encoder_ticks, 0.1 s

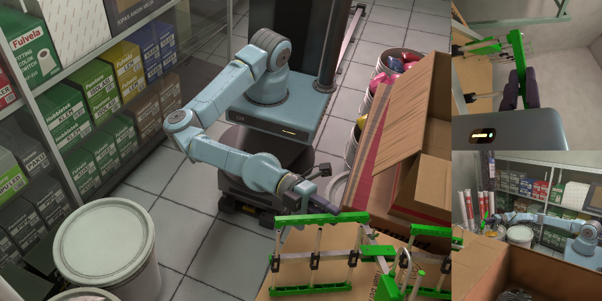R joints 22 102 107 97 42 -9 -60, 651 339 851, 39 90 21, -25 -11 96, 13. Torso joints 278. Base. Camera 1129 329 1487, -62 -29 -73, -41 91 -1
2302,3204,3261,3156,2525,1949,1371,13,278,0,0,2048

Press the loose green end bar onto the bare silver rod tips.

2302,3208,3255,3151,2519,1958,1367,0,279,0,0,2048
